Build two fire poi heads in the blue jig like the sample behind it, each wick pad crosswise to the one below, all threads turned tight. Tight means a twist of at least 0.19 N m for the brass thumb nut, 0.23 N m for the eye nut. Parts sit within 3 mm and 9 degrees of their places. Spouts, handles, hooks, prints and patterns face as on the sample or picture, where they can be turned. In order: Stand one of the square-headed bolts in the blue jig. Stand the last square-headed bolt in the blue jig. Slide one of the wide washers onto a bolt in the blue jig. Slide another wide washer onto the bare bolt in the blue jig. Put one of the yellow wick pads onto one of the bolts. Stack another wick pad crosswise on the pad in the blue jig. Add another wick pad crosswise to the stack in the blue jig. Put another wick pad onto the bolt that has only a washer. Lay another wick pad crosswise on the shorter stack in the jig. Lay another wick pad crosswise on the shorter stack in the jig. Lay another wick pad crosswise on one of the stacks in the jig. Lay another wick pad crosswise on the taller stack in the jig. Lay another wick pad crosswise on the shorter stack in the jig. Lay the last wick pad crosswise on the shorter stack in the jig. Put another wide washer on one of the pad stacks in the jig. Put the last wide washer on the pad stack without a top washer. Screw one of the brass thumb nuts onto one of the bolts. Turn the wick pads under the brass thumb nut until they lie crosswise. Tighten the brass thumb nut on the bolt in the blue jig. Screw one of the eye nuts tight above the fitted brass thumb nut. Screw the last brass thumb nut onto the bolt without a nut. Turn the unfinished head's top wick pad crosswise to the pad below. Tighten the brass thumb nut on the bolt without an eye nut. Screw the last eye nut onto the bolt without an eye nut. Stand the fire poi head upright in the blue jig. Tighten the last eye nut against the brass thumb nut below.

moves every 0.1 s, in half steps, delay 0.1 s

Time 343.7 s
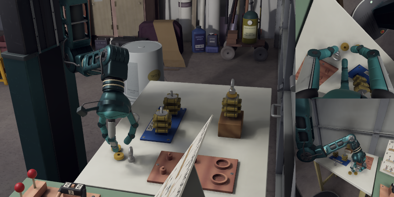C525 R470648500500600500512500599039t500472652i523514653m476514653e436605570

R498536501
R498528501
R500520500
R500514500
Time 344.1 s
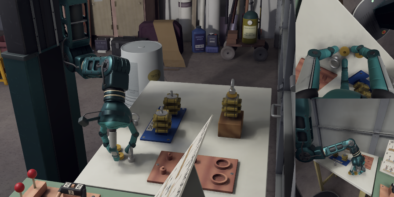C525 R470656500500600500512500599039t500472652i524514653m476514653e435605572

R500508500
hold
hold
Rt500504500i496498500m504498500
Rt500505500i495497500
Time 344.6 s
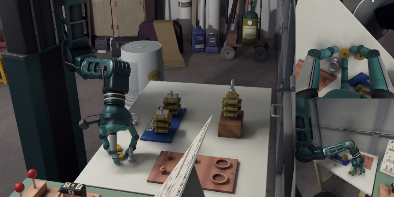C525 R470657500500600500512500599039t500472652i524514653m476514653e435605572

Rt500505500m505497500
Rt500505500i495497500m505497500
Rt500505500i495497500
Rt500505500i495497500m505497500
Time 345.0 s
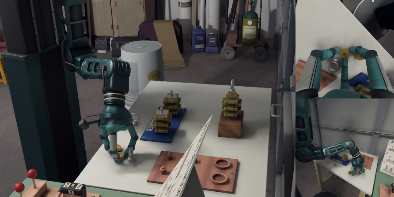C525 R470657500500600500512500599028t500478652i519511653m480511653e435605572

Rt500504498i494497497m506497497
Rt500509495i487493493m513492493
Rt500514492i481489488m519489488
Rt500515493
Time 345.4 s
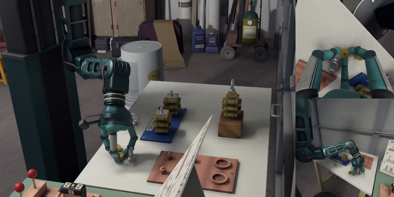C525 R470657500500600500512500599024t500480652i517510652m482510652e435605572

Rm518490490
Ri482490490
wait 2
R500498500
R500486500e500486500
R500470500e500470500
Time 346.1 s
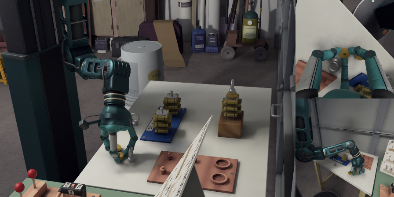C525 R470657500500600500512500599023t500480652i517510652m483510652e435605572

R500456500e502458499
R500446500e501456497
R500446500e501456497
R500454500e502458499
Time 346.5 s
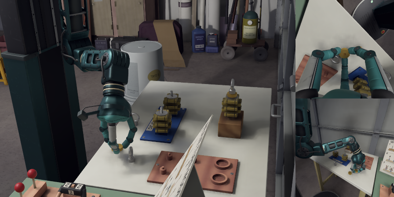C525 R470647500500600500512500599023t500480652i517510652m483510652e435595572

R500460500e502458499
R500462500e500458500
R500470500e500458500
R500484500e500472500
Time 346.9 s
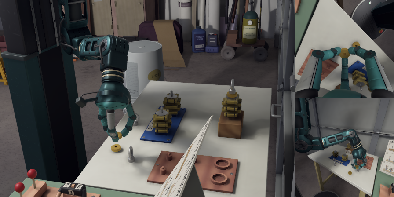C525 R470639500500600500512500599023t500480652i517510652m483510652e435588572

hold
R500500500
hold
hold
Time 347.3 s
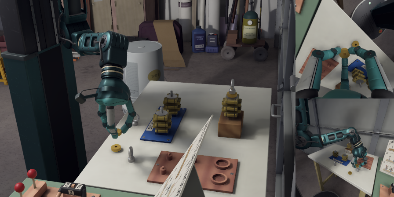C525 R470637500500600500512500599023t500480652i517510652m483510652e435585572

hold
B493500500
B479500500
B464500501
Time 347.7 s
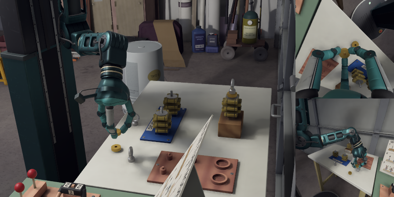C525 R469637500500600500512500599023t500480652i517510652m483510652e435585572

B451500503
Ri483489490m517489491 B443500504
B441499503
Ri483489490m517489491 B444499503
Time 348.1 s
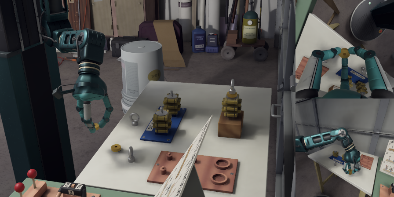C525 R450637511500600500512500599023t500480652i517510652m483510652e418585581

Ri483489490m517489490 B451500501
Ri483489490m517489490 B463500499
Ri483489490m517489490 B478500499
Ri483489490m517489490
